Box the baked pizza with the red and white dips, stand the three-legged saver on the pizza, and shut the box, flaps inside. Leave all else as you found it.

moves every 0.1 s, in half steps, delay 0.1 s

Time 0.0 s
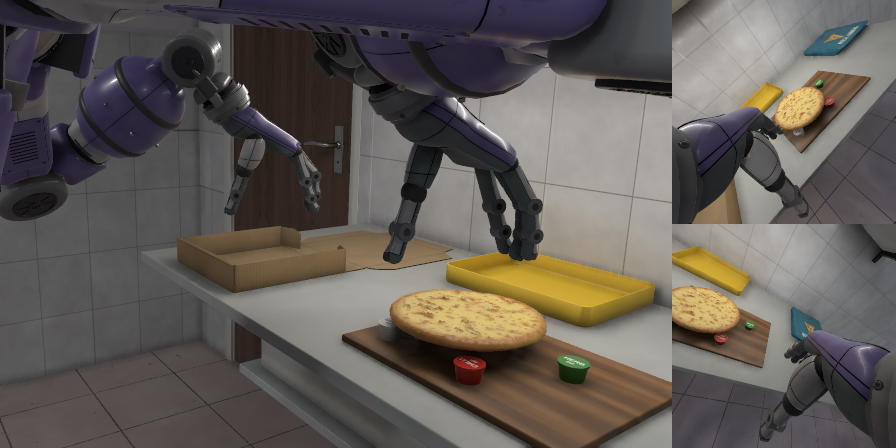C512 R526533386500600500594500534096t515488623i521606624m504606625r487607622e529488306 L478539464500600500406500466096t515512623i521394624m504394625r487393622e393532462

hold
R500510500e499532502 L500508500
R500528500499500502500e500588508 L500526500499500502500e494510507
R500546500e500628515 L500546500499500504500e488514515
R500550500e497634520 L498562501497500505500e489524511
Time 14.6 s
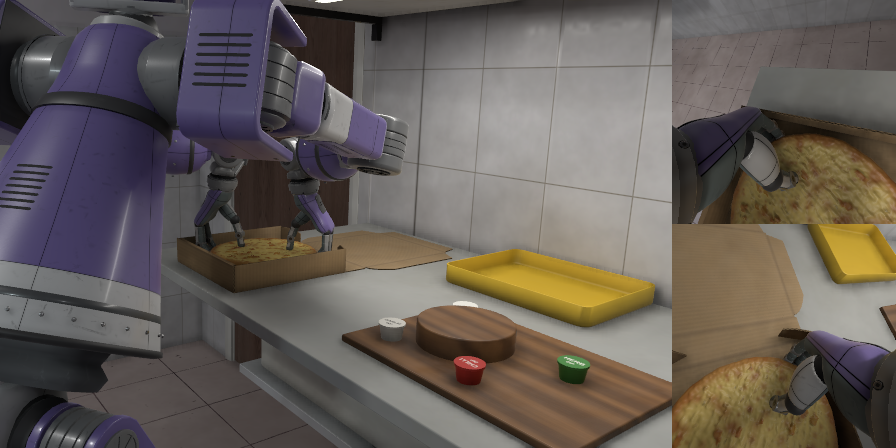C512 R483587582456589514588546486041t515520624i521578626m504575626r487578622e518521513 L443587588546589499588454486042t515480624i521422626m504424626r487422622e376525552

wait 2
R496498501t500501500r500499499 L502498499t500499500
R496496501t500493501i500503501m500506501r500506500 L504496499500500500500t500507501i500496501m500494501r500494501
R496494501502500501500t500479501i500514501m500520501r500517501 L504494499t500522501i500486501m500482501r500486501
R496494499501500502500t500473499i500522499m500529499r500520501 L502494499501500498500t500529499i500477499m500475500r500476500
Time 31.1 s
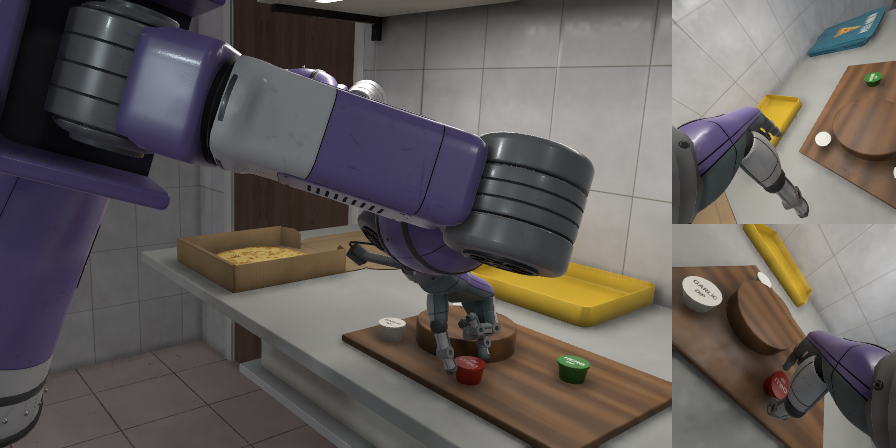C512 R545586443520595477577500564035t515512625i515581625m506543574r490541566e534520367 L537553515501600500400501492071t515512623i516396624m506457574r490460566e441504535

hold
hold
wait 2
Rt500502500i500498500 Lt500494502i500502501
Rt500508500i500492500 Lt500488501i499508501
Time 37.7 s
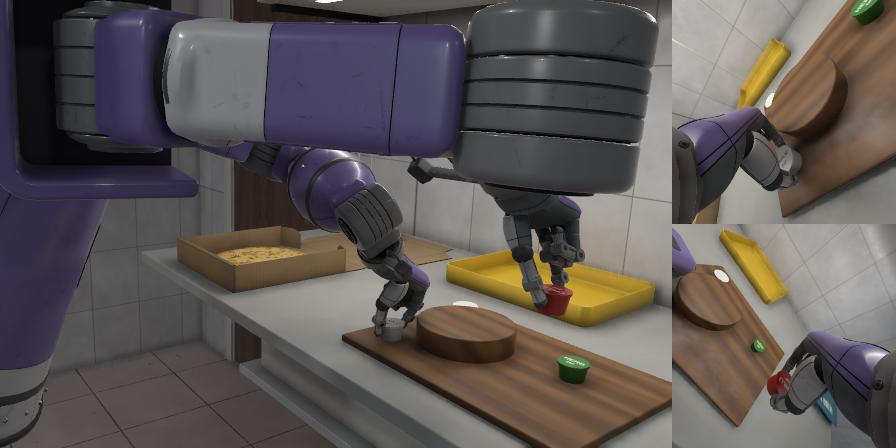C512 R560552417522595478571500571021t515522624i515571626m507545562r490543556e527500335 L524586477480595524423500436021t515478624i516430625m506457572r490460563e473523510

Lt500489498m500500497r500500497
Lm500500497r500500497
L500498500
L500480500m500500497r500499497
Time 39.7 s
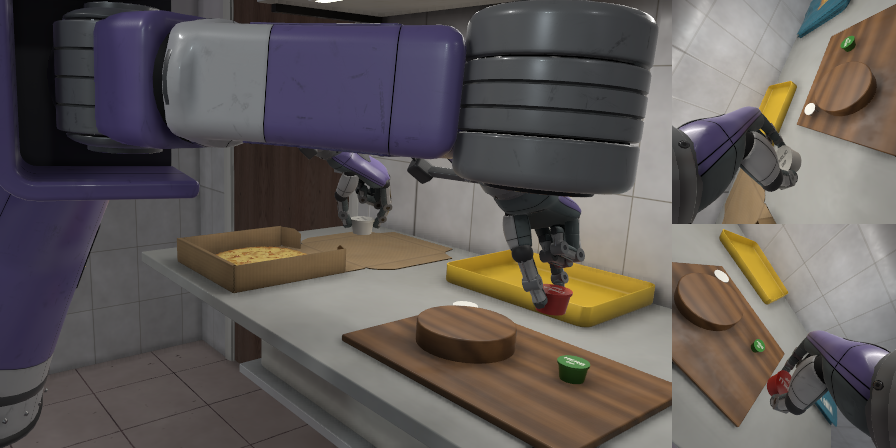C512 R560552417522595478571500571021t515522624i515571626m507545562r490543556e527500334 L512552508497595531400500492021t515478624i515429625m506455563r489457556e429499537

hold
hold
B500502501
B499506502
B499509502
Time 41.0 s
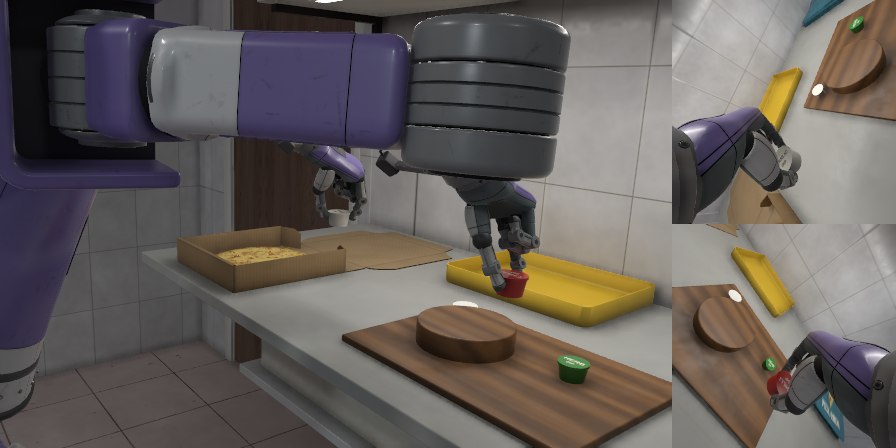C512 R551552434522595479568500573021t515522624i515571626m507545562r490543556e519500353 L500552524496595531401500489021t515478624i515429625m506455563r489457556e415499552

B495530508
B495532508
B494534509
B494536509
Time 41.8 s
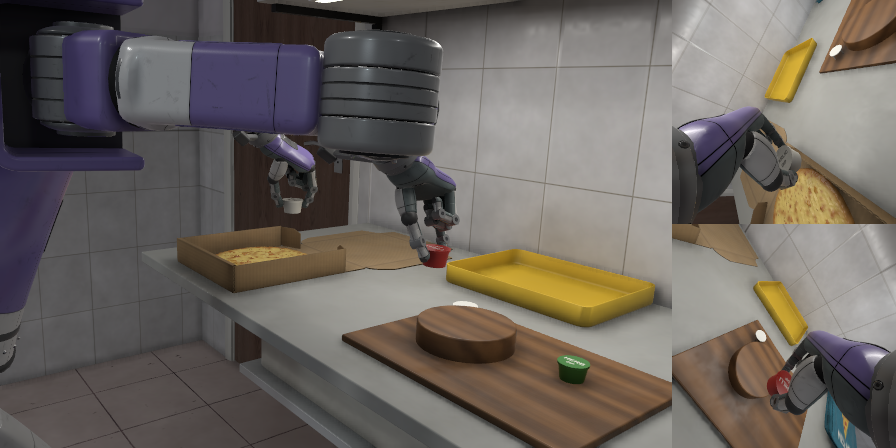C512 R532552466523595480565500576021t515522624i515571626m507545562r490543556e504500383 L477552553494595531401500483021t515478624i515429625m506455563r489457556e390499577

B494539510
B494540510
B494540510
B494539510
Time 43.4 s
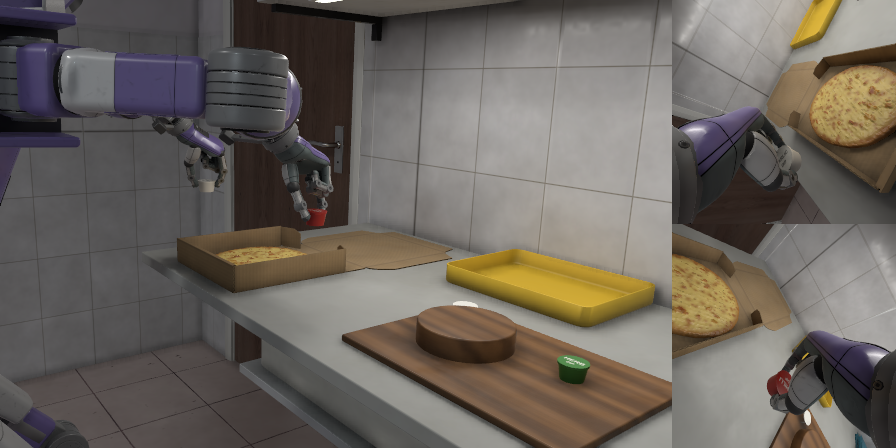C512 R489552526526595483556500583021t515522624i515571626m507545562r490543556e471500440 L425552607491595530404500473021t515478624i515429625m506455563r489457556e337499621

B497516504
B498513503
B498510503
B499508502
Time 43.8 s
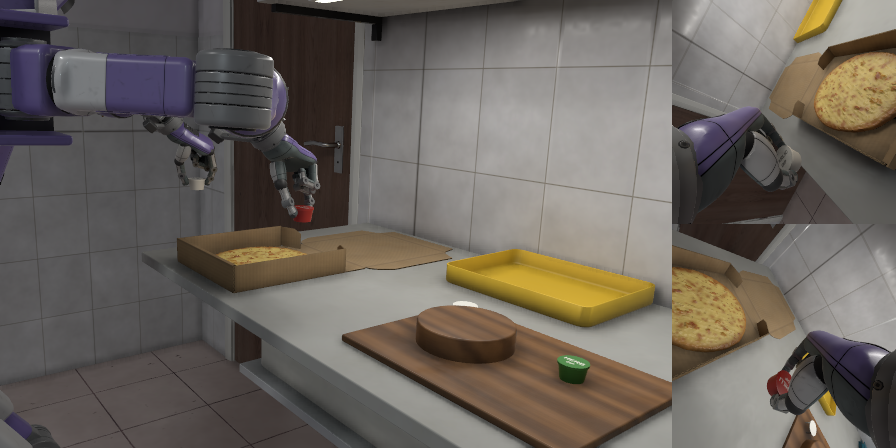C512 R484552532526595483555500583021t515522624i515571626m507545562r490543556e467500445 L419552612491595530404500472021t515478624i515429625m506455563r489457556e331499624

B499505501
hold
hold
hold
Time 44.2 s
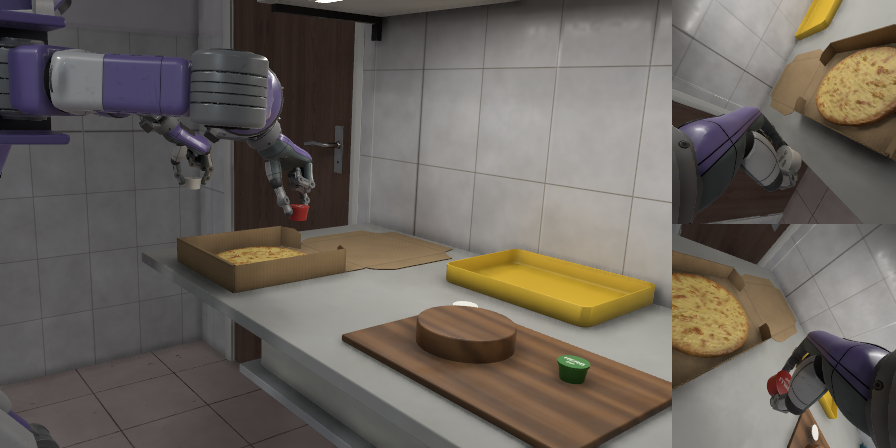C512 R483552534526595483555500584021t515522624i515571626m507545562r490543556e466500446 L417552613491595530404500472021t515478624i515429625m506455563r489457556e330499625

hold
hold
hold
hold
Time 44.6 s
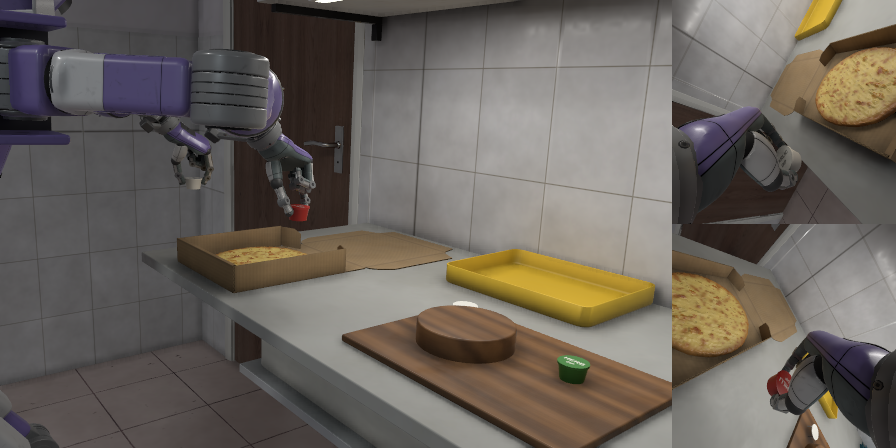C512 R483552534526595483555500584021t515522624i515571626m507545562r490543556e466500446 L417552613491595530404500472021t515478624i515429625m506455563r489457556e330499625

L504504493500490500500
L507510483500480500500
L511516476500474500500
L514520473500468500500
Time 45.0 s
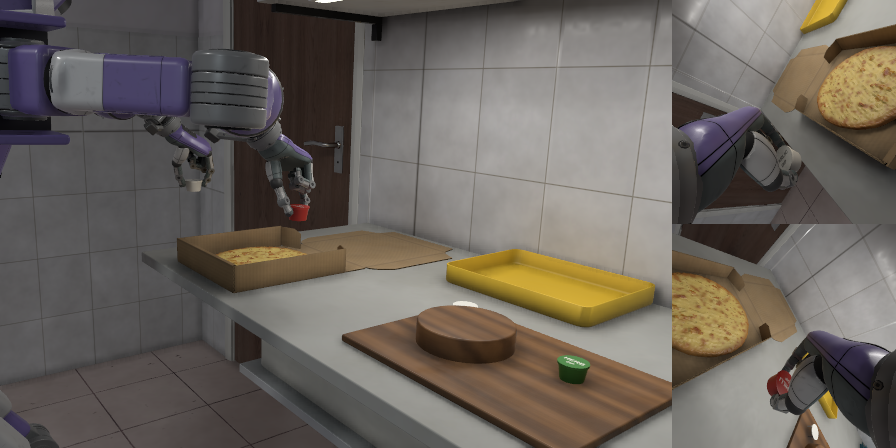C512 R483552534526595483555500584021t515522624i515571626m507545562r490543556e466500446 L418554610487595528409500460021t515478624i515429625m506455563r489457556e337501625

L514520471500466500500
L514520471502464501500
L514520471500464500500
Rt501511498i501487497 L514520471500466500500e567512483
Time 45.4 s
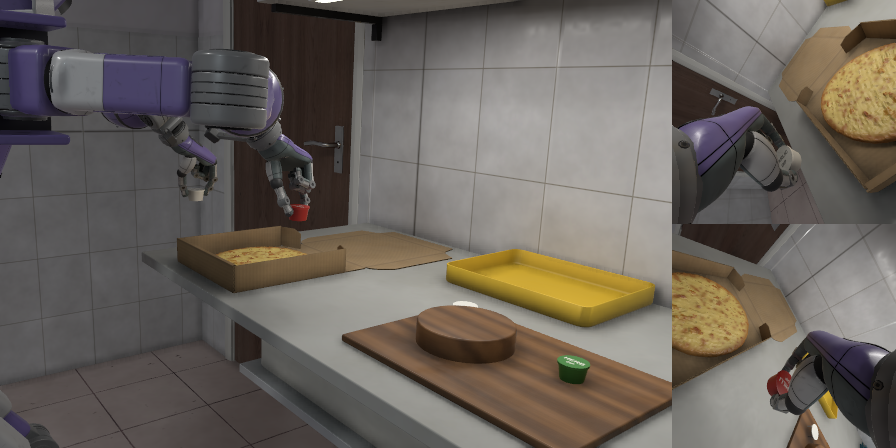C512 R483552534526595483555500584021t515522624i515571626m507545562r490543556e466500446 L421559604480595524423500437021t515478624i515429625m506455563r489457556e352505623

L512520470500466500500
L515520469500464500500
L514522471500466500500e563512473
L512522470500466500500e561498473
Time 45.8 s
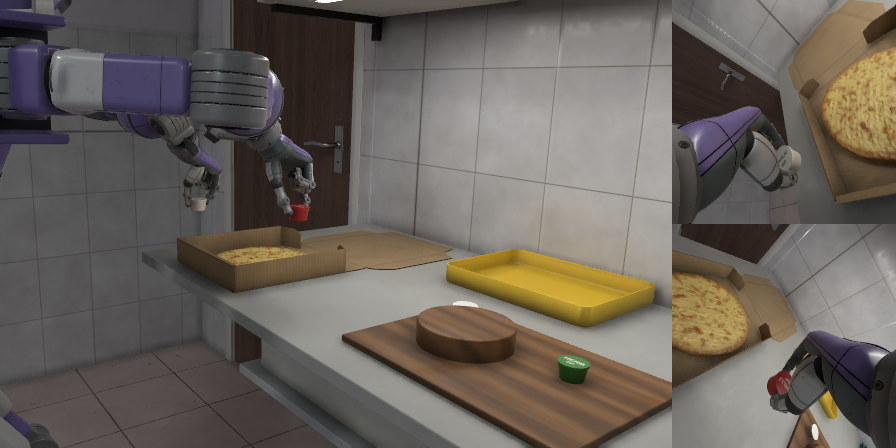C512 R483552534526595483555500584021t515522624i514570625m507545562r490543556e466500446 L424563597475595518442500419021t515478624i515429625m506455563r489457556e366508618

L512518472502464501500e557492474
L514518473500464500500e556496469
L514520471500466500500e552498468
L512522472500466500500e548498467
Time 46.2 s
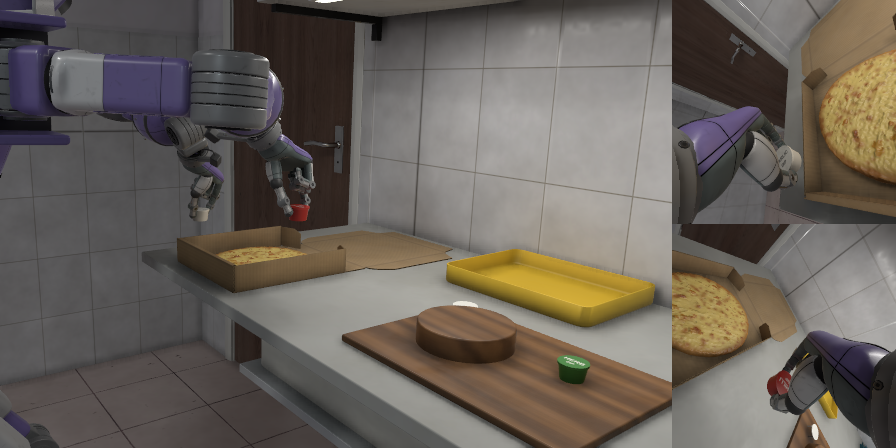C512 R483552534526595483555500584021t515522624i514570625m507545562r490543556e466500446 L427568590471595511466500406021t515478624i515429625m506455563r489457556e378507612

L509532473500468500500e541500470
L506542479500472500500e534506472
L501548488500484500500e522508481
L497550495e514506487
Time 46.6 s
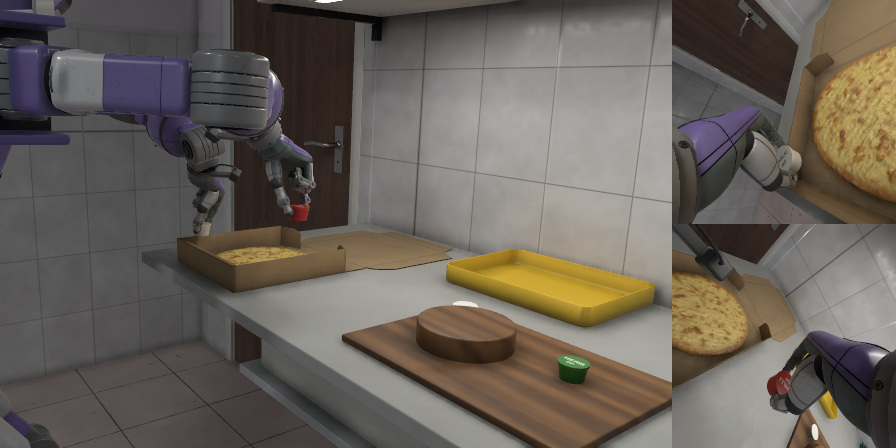C512 R483552534526595483555500584021t515522624i514570625m507545562r490543556e466500446 L428576586469595505485500401021t515478624i515429625m506455563r489457556e385508606

L496546501e511496490
L498536501e510492492
L498530499e508500494
L498526499
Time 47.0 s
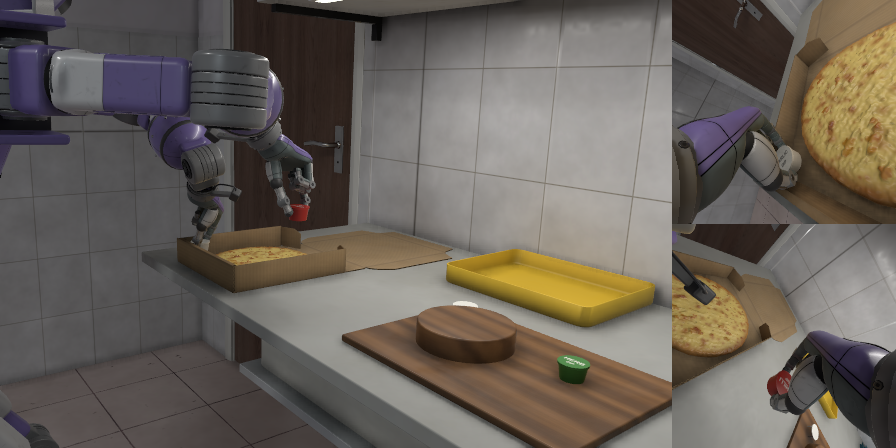C512 R483552534526595483555500584021t515522624i514570625m507545562r490543556e466501446 L427585586469595505485500401021t515478624i515429625m506455563r489457556e388508604

Rt499511498 L498524501
L498520499
L500512500
hold
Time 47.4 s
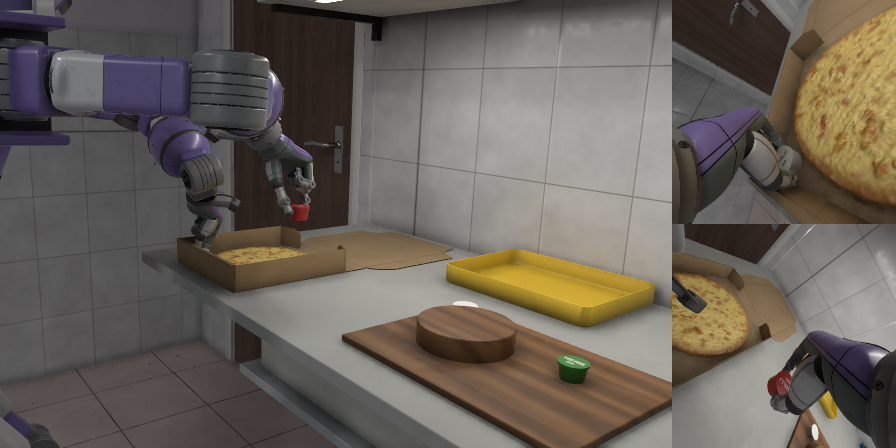C512 R483552534526595483555500584021t514522624i514570625m507545562r490543556e466500446 L427589586469595505485500401021t515478624i515430625m506455563r489457556e388510603

hold
Lt501492499i501509499
L500502500500498500500t500497500i500503500
Lt500501500i500499500
Lt500501500i500499500
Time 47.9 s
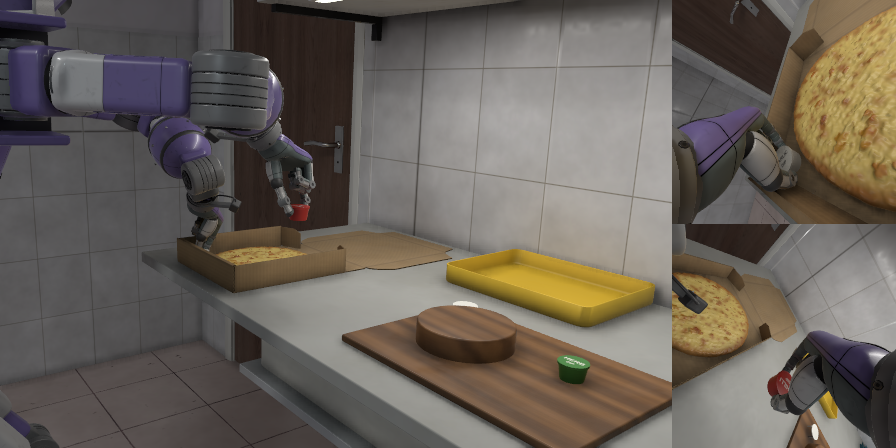C512 R483552534526595483555500584021t514522624i514570625m507545562r490543556e466500446 L427589586469595505486500401023t515479624i515428626m506455563r489457556e388510603

Lt500502500i500498500
Lt500502500i500498500
Lt500504500i500497500
Lt500505500
hold
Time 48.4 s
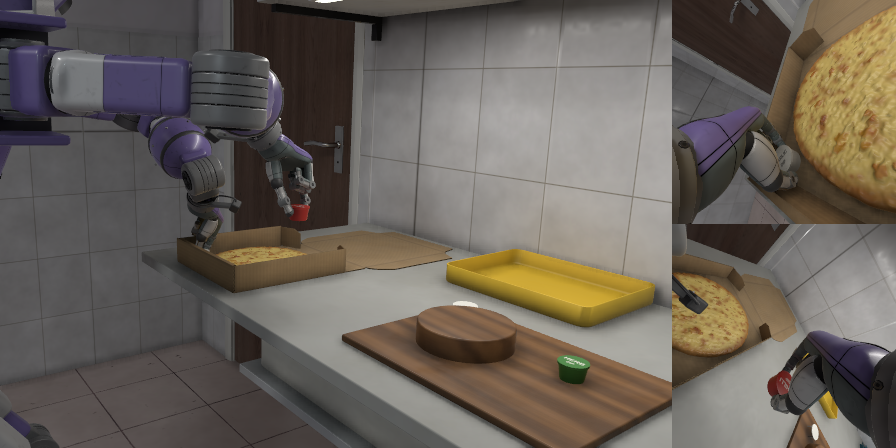C512 R483552534526595483555500584021t514522624i514570625m507545562r490543556e466500446 L427589586469595505486500401026t515481624i515425626m506455563r489457556e388510603

Lt500504500
hold
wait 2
Rt501511498
L500496500
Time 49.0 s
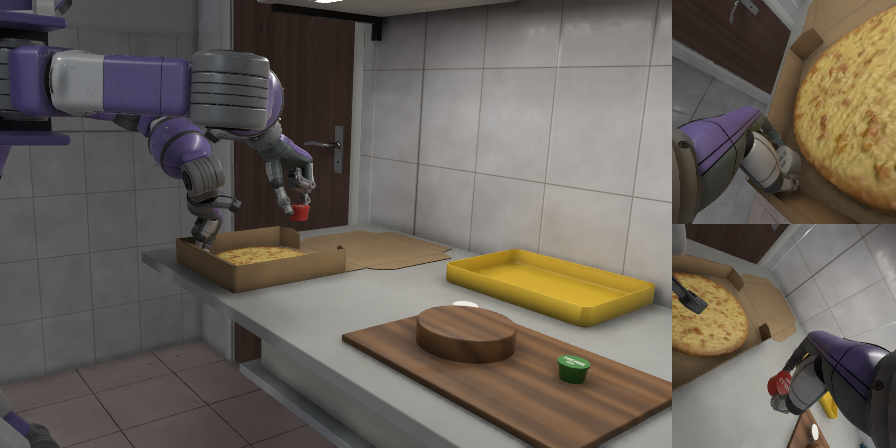C512 R483552534526595483555500584021t514522624i514570625m507545562r490543556e466500446 L427589586469595505486500401030t515484624i515424626m506455563r489457556e388510603

L506484500
L513470497t499500499
L518458496t499498500i500499500m500501503r500501503e509466496
L517448498500502500500t500498500m500502507r501502506e512444495
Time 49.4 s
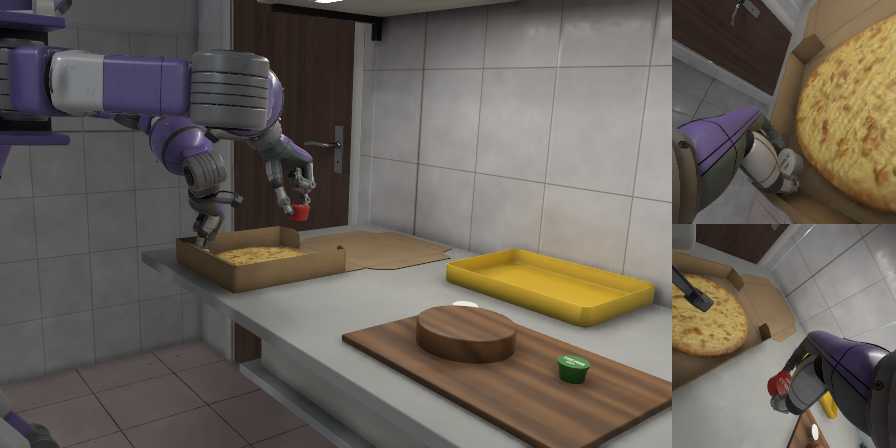C512 R483552534526595483555500584021t514522624i514570625m507545562r490543556e466500446 L429585585469595504486500401030t515485624i515424626m506455563r489457556e389506603

L516438502498506499500i500499500m500502508r501503507e504440499
R498500501500502500500 L512432509497512497500m500500506r500501506
R492506506500510500500 L501444519495520495500i500499500m500499504r500500504
R485510510500518500500 L491464527495528495500
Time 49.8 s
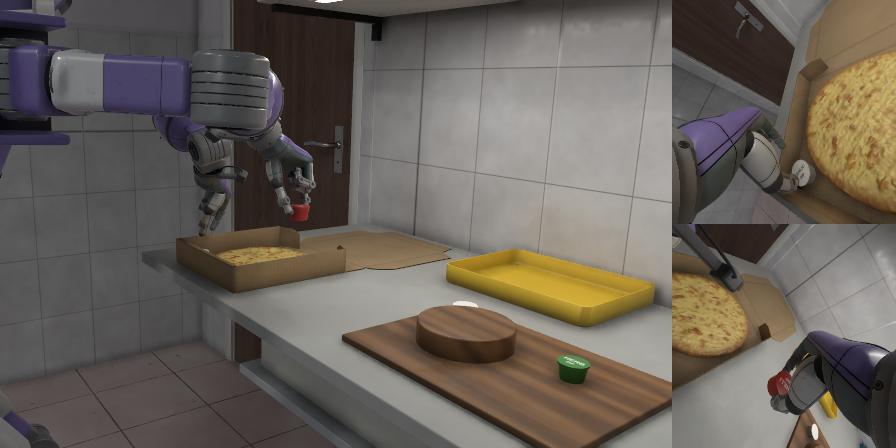C512 R482552534525595483556500583021t514522624i514570625m507545562r490543556e467501448 L432571586472596505479499402029t515483624i515423626m506457572r490460564e386495606

R477514515500526500500 L484476529494532492500m500500502
R474518518500532500500 L482480530494534492500r500500501
R473520517500534500500 L482480530493534494500
R473520517501534498500 L482480528493532494500
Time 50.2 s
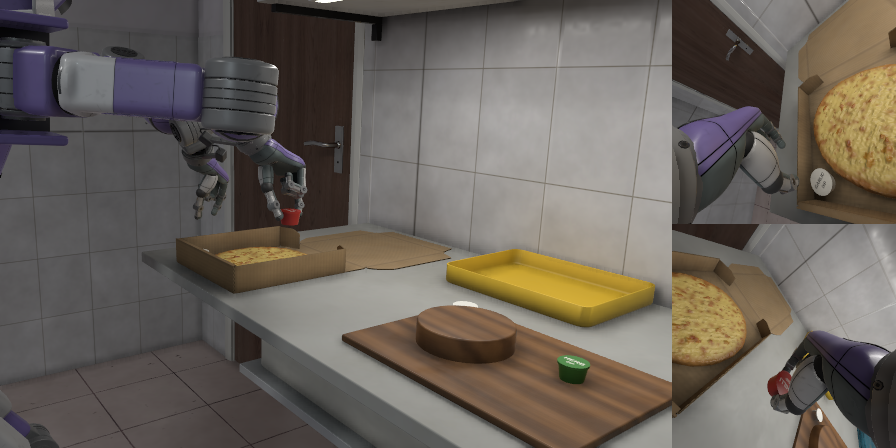C512 R477556537521595478572500569021t514522624i514570625m507545562r490543556e469504459 L429566593478597507455496411029t515483624i515423626m506456574r490460566e373490615

R471520517500536500500 L483480531494532492500
R471520517498536499500e502512569 L482482530494534492500
R472520519498536499500 L482480530492534492500
R472520519500534500500 L482480530494532492500
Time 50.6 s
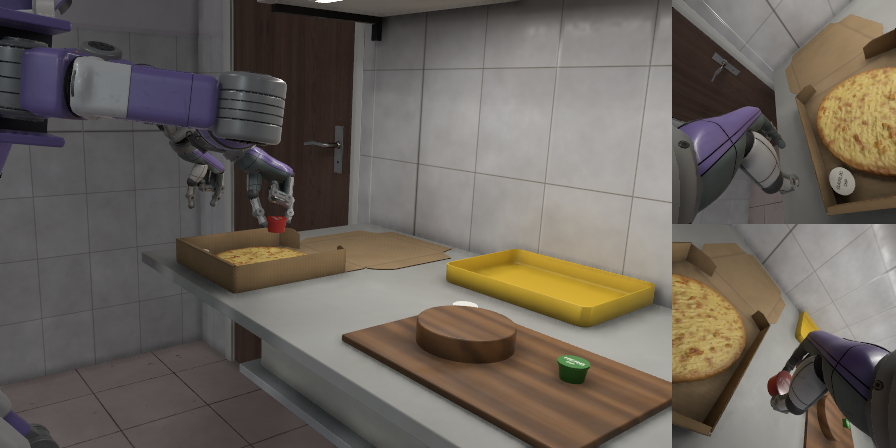C512 R471560540515595473588500547021t514522624i514570625m507545562r490543556e470507473 L425562599485599507434495425029t515483624i515423626m506456574r490460566e356488622

R473520517500534500500e491512564 L482482530493532494500
R473520517500536500500e491498564 L482482530493534494500
R471520517500536500500e489494563 L482480530492534492500
R471520517500534500500e486498560 L482482530492532492500
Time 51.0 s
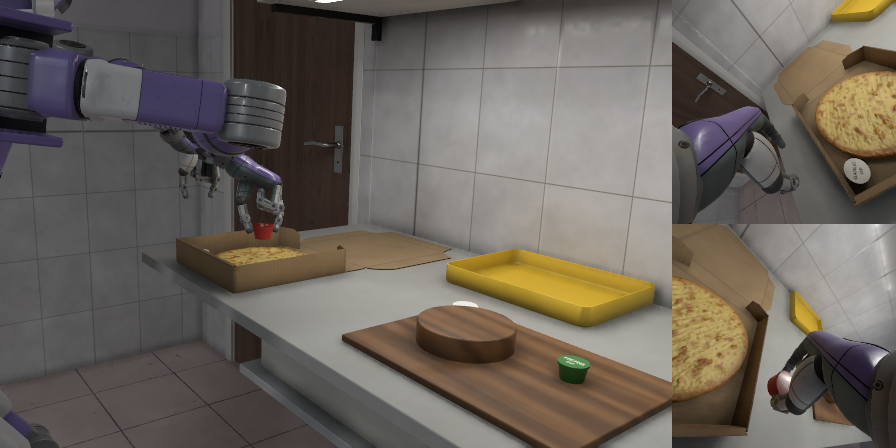C512 R464565544507595470598500522021t514522624i514570625m507545562r490543556e468508487 L421557606492600505417496445029t515483624i515423626m506456574r490460566e337488625

R473520517500534500500e485498556 L483480531494532492500
R475522516500534500500e484498554 L483482531494530492500
R475532514500532500500e483502549 L487486525495526495500
R477540510500528500500e483506541 L491490516497518497500
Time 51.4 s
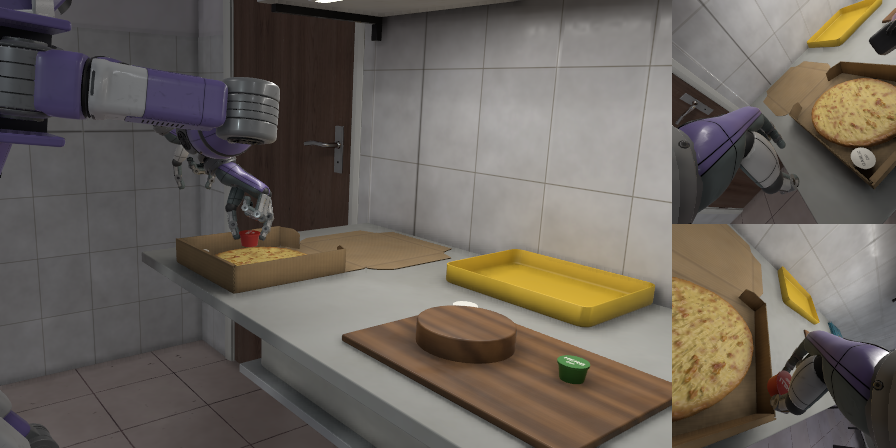C512 R458570548499595469600500496021t514522624i514570625m507545562r490543556e464508498 L418553612499600501406499465029t515483624i515423626m506456574r490460566e323490624

R487548503500518500500e486506527 L495494509499510498500
R497552497e491504516
R499546496e495498511
R499538496e497492510
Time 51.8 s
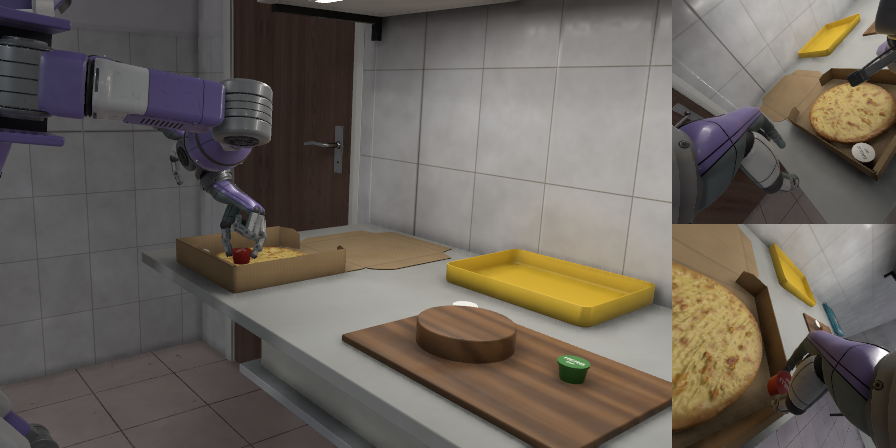C512 R455581548496595469599500485021t514522624i514570625m507545562r490543556e462509503 L417552614500600500404500472029t515483624i515423626m506456574r490460566e321490624

R499530498e498498506
R500526500
R500522500
R501520498
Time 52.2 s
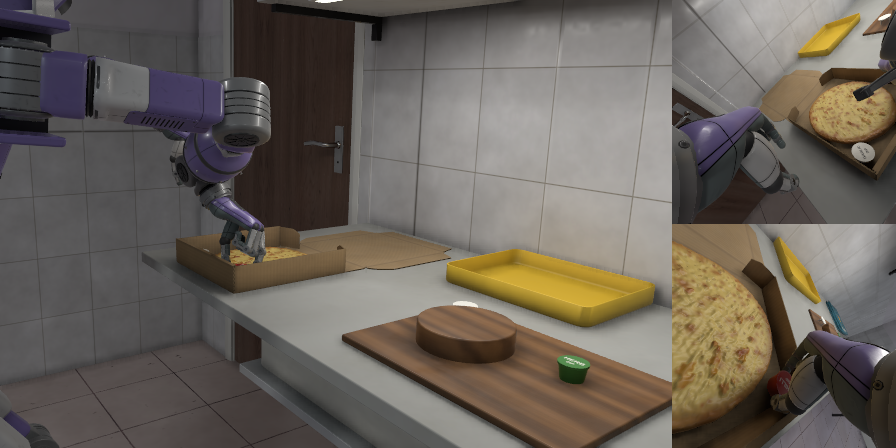C512 R455587548496595469599500485021t514522624i514570625m507545562r490543556e461510504 L417552614500600500404500472029t515483624i515423626m506456574r490460566e321490624

R501512498
hold
hold
Rt501506499i501494499
Rt500499500i500499500
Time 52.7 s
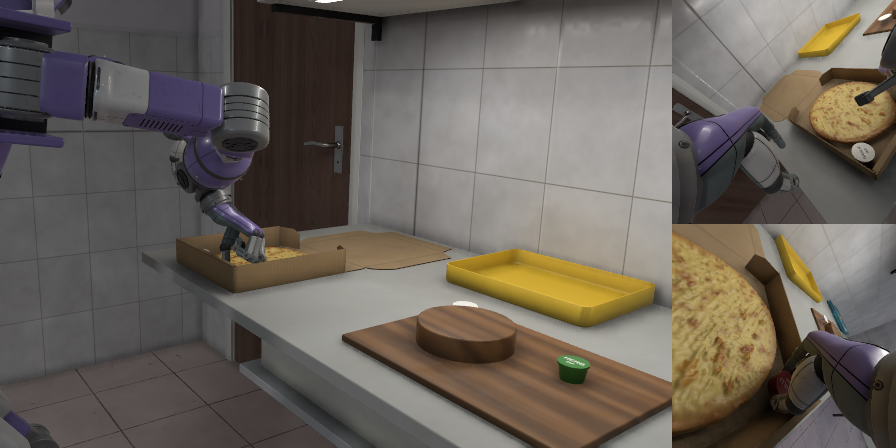C512 R455589548496595469599500485023t514520624i514572625m507545562r490543556e461511504 L417552614500600500404500472029t515483624i515423626m506456574r490460566e321490624

Ri500501500
Rt500499500i500501500
Rt500498500i500502500
Rt500497500i500502500
Rt500495500i500505500m500499504r500499504
Rt501495500m500498507r500498506
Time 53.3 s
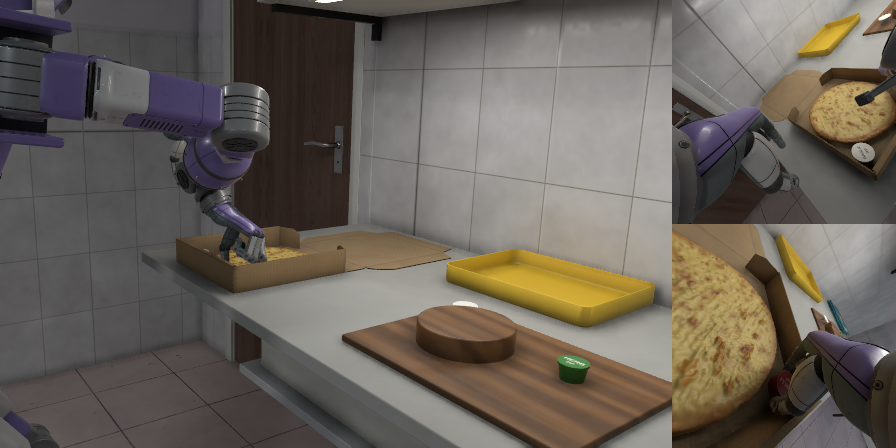C512 R455589547496595469599500485027t514518624i514575625m507545563r490542557e461511504 L417552614500600500404500472029t515483624i515423626m506456574r490460566e321490624

Ri501502500m500499509r500497507
Rt501497500r500499505
Rm500500504r500500504
Rm500500503
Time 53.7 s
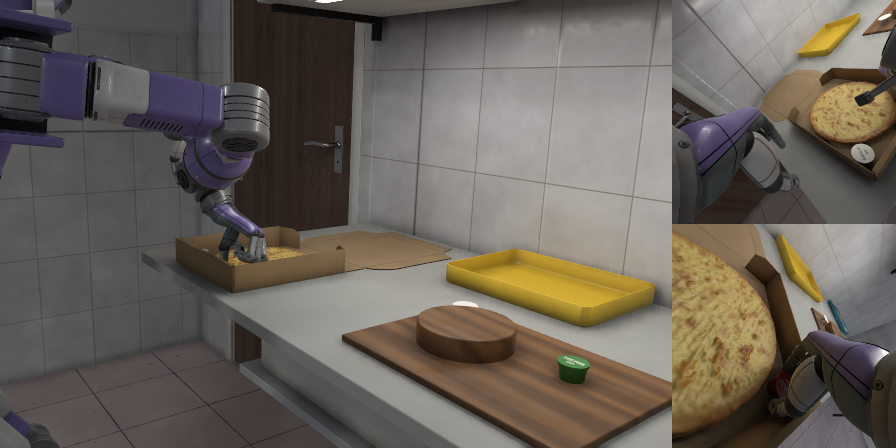C512 R455589547496595469599500485030t515515624i515577625m507543573r490540565e461511504 L417552614500600500404500472029t515483624i515423626m506456574r490460566e321490624

R499492504
R499478510e498480508
R502464515t500501500e498460514
R504452518t500502500e498452514
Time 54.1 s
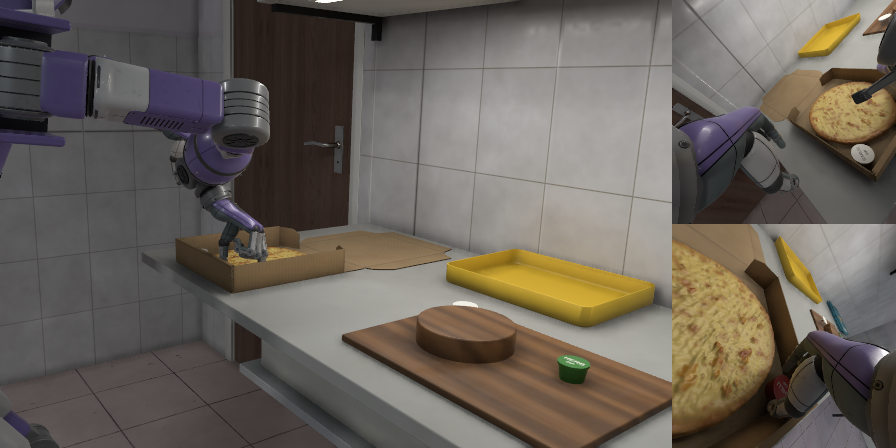C512 R456585549496595470599500485031t515514624i515577625m507543574r490540566e461507506 L417552614500600500404500472029t515483624i515423626m506456574r490460566e321490624

R504442516499498502500e501464502
R508432515501492502500e508466488
R516440502505484503500
R522454489508474502500
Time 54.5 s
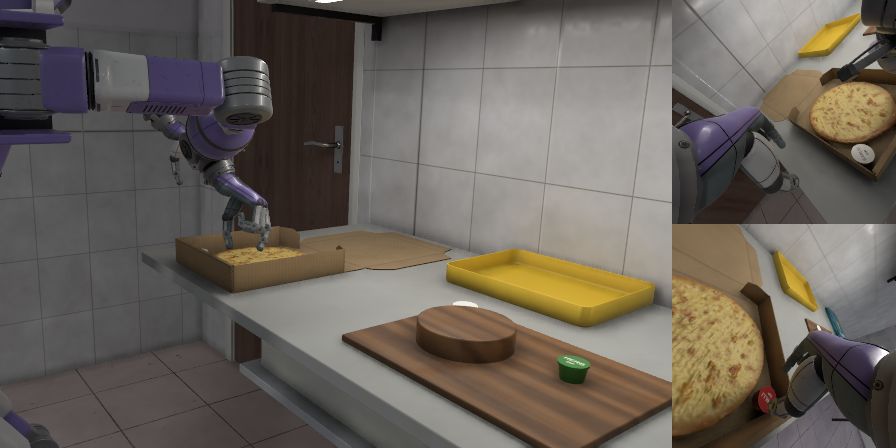C512 R457572552496596471600501492029t516515624i515577625m507543574r490540566e463499503 L417552614500600500404500472029t515483624i515423626m506456574r490460566e321490624

R524468480508468502500
R523478475509466505500
R524480473509468505500
R524480473509468505500
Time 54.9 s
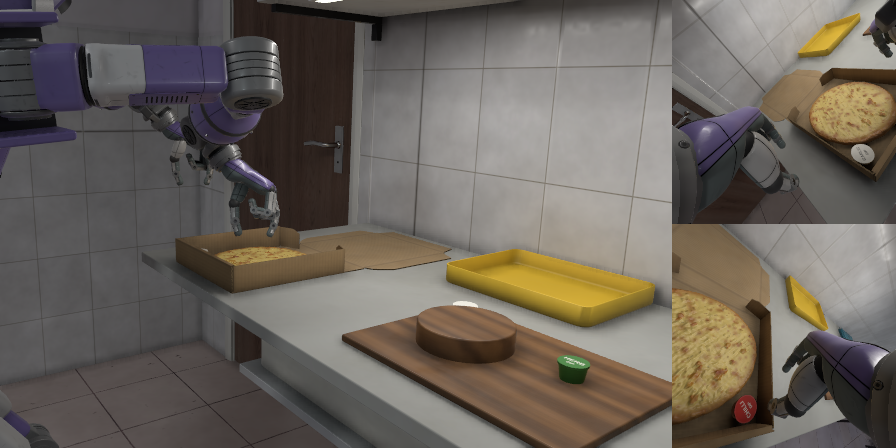C512 R463566547500597477599503517029t516515624i515577625m507543574r490540566e467493489 L417552614500600500404500472029t515483624i515423626m506456574r490460566e321490624

R524480473509466505500
R524482473509466505500e507482421
R524482473507468504500
R523480475507468504500
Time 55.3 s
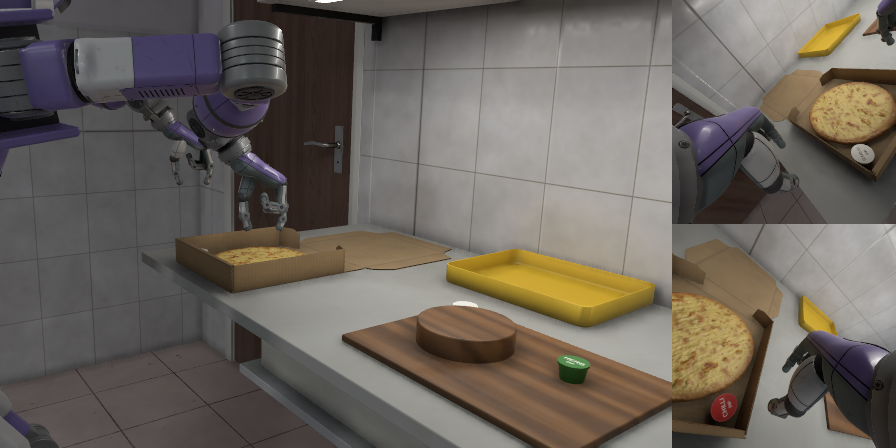C512 R468561542502599484591505542029t516515624i515577625m507543574r490540566e469489471 L417552614500600500404500472029t515483624i515423626m506456574r490460566e321489624

R524482473509468505500
R526480474509468505500
R524482473509468505500
R524480473509466505500
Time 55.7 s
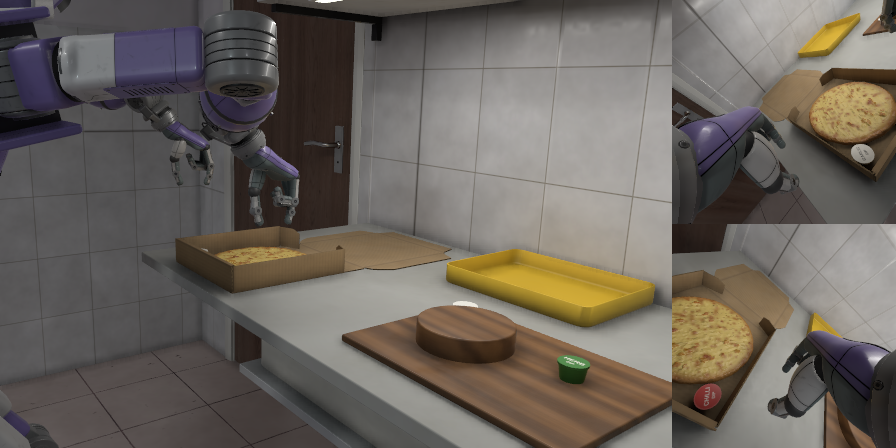C512 R473557536502600491577504563029t516515624i515577625m507543574r490540566e468489452 L417552614500600500404500472029t515483624i515423626m506456574r490460566e321489624

R524480473509468505500
R526482474509468505500
R523484477507470504500
R517486484506478502500
